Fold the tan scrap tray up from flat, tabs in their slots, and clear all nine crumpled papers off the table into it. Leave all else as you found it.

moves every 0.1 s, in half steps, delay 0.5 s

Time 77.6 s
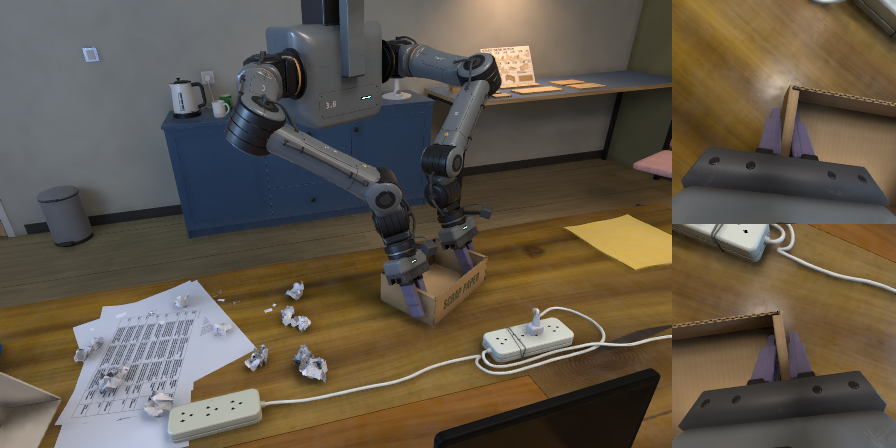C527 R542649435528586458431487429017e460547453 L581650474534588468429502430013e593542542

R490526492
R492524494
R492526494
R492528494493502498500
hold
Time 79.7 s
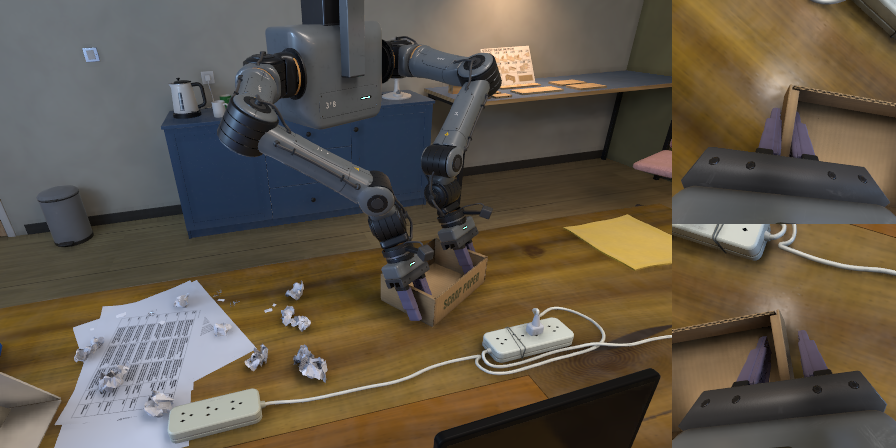C527 R542650435533588466429500430040e456547453 L581650474534588468429502430013e593542542

L503508506
L503502503
R500498503 L501496501
R499486501 L499482501
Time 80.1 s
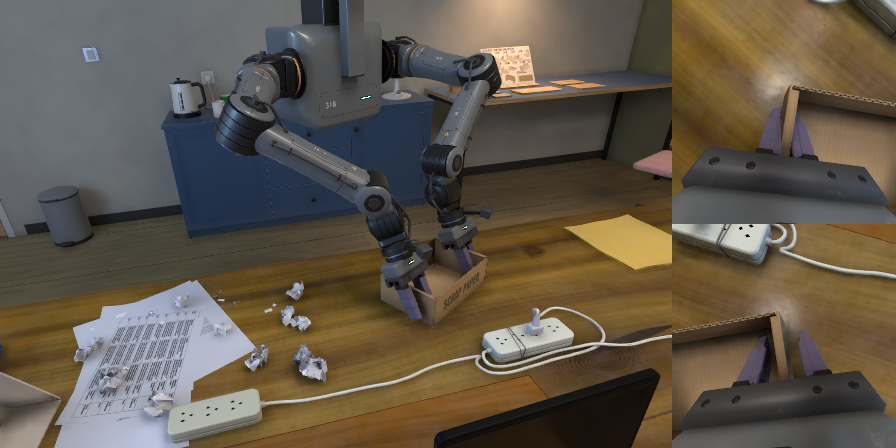C527 R542649435535587465429500429040e455546453 L581650474534588468429502430013e593542542

R496470504 L496464504e497470497
R490442509 L491434508
R485420516503500503500 L488414519503500500500
R479416522511500509500 L505418541504500504500
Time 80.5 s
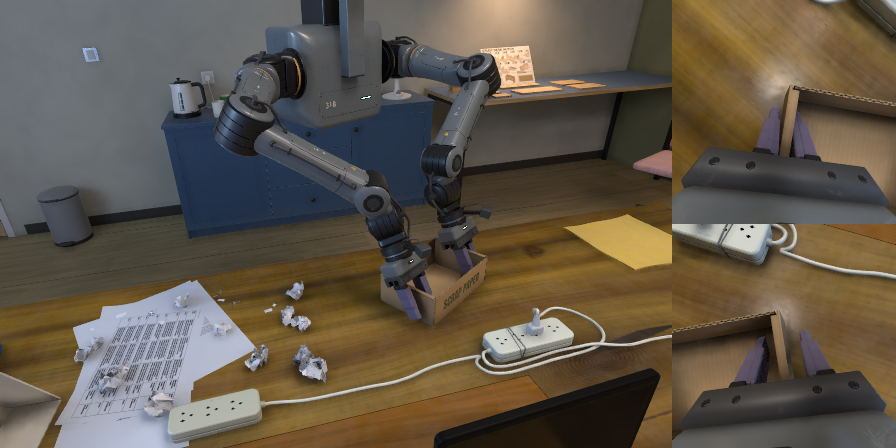C527 R542649435535586464429500429045e455547453 L581650475535588469429503429024e593542542

R476426527518500517500e501446499 L531438564505500506500
R480444529523500522500 L551462583508500509500
R480460529526500525500 L560480591509500510500e575464575
R477464526525500528500 L563486594509500510500e574472582
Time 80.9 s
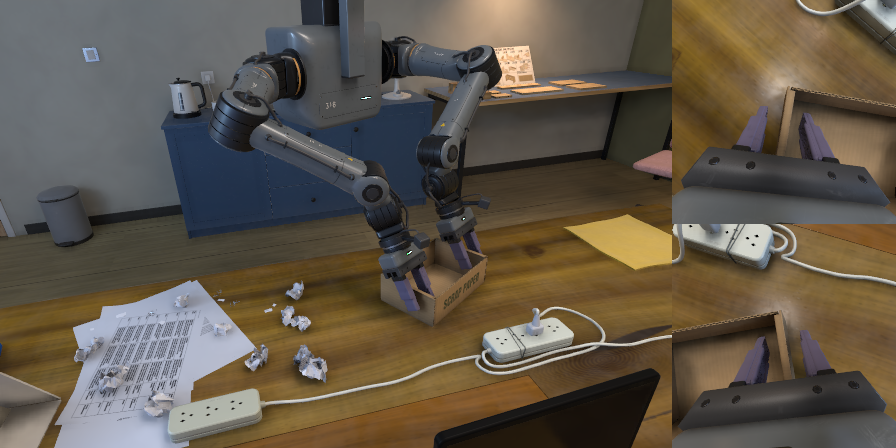C527 R541642437536586464429500429045e451543453 L580642476536588469430504429045e593536542

R477466526525500528500 L562488592509498510500e570478590
R477466526527500527500 L562488592509498510500
R479468524526500525500e542462508 L560486591509500510500
R489478515518502517500 L560486591511500512500
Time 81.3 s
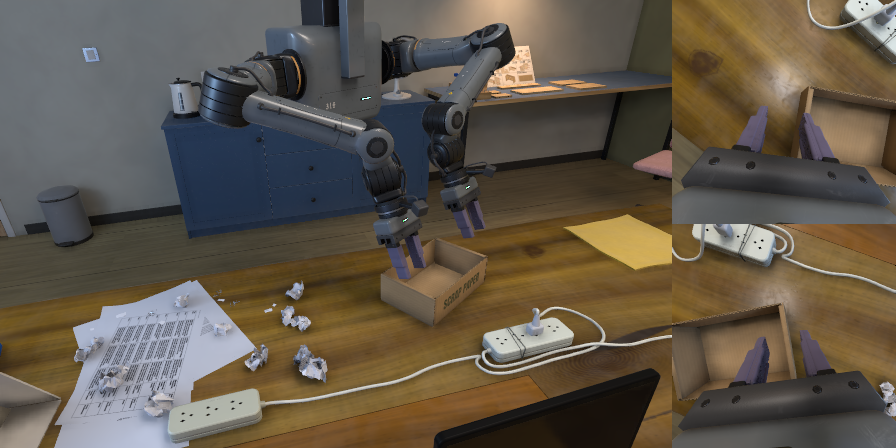C527 R536626442526593474429501429045e450532453 L585628489532590472429504430045e605525552

L560486591511500512500
L562486592509500510500e539510618
L562486592509500510500e530516621
L562486592509498510500e517508611
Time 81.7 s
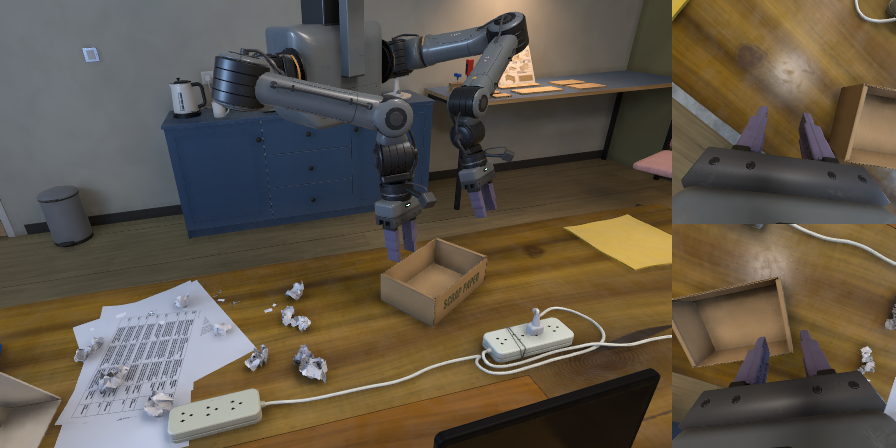C527 R531618448507599493429500429045e457526453 L598624509526594478429503429045e620519571

L560486591509498510500
L560486591509500510500
L562486590509500510500
L562484590509500510500
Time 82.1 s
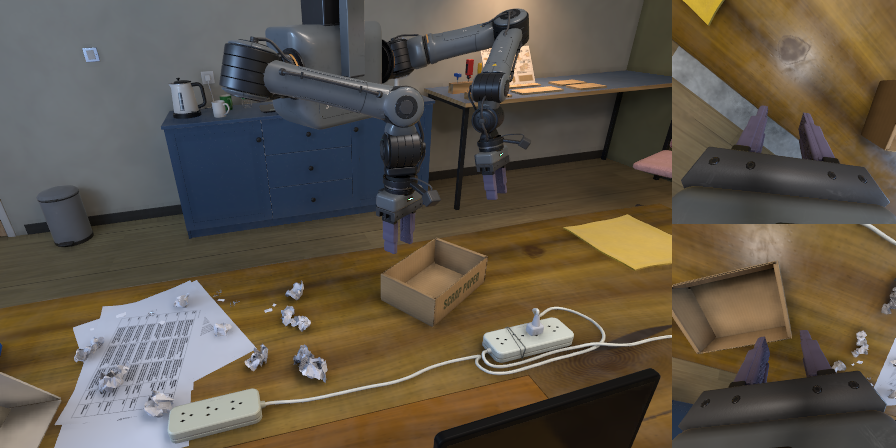C527 R530615449500600500429501430045e460522454 L612621529517597485429502430045e630518596

L559484590509500510500
L555486582510498508500
L546490569508498506500
L526494538504500504500e492500524
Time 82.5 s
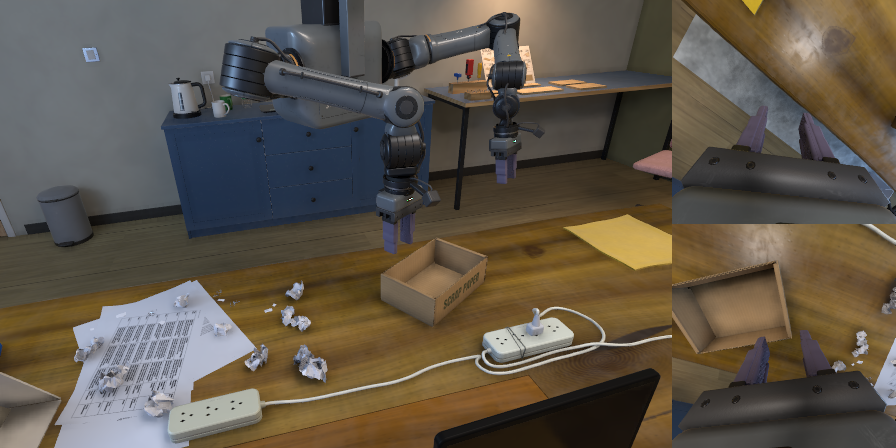C527 R530615449500600500429501430045e461522454 L625618549509599492429501430045e632521621

L508498512e497494505
hold
hold
hold
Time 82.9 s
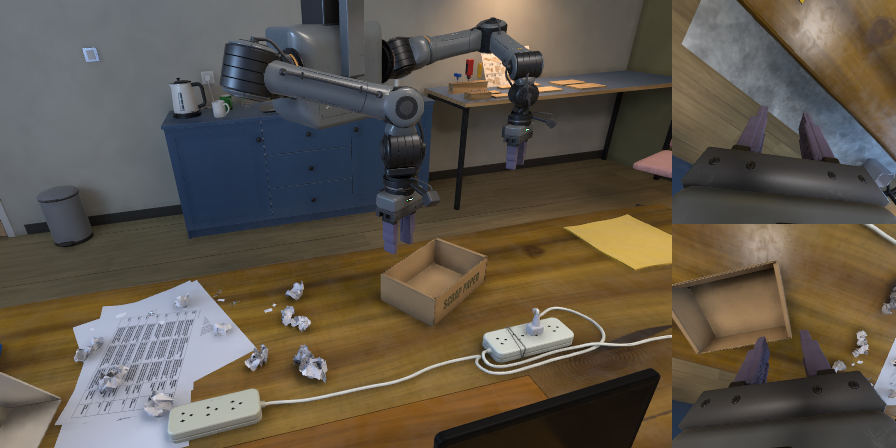C527 R530615450500600500429501430045e461522454 L638614569502600498429500429045e630525640

hold
L503500500
R501500499 L504498499
hold
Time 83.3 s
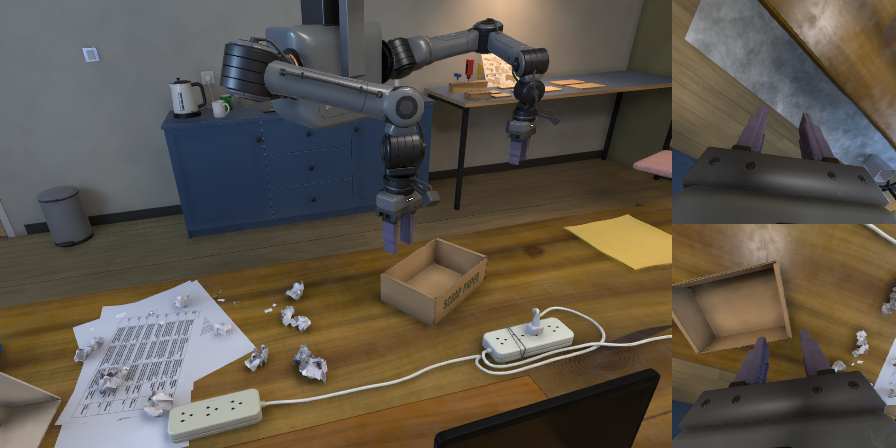C527 R530615449500600500429500430045e461522454 L641613574500600500429499429045e628525643

R500500500
hold
hold
B498497503
B493487512
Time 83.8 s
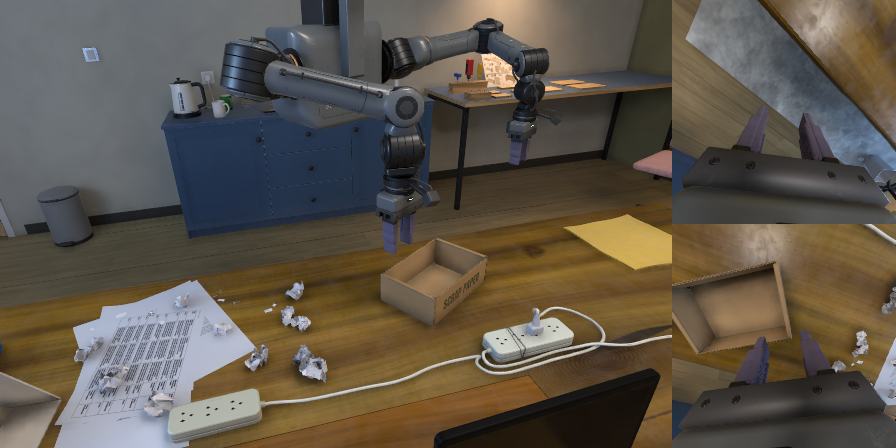C527 R530615449500600500429500430045e461522454 L642613574500600500429500429045e629525643

B486475522
B483468527
B485472523
B492485513
hold
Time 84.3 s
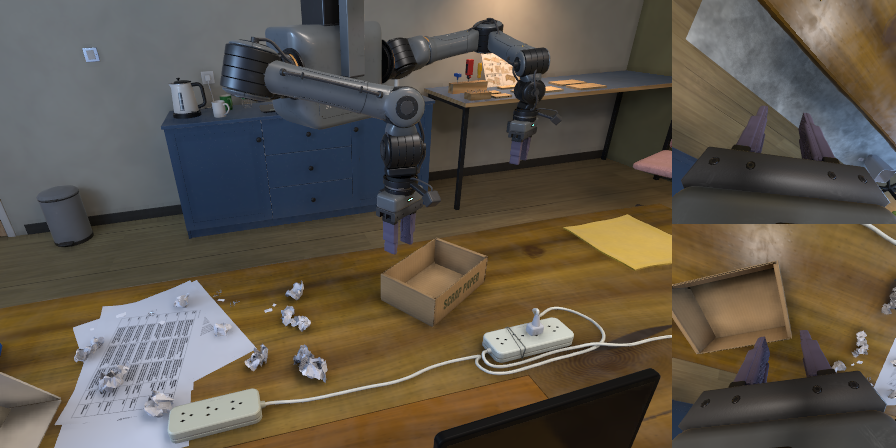C527 R530615449500600500429501430045e461522454 L642613574500600500430500429045e628525643

hold
hold
hold
hold
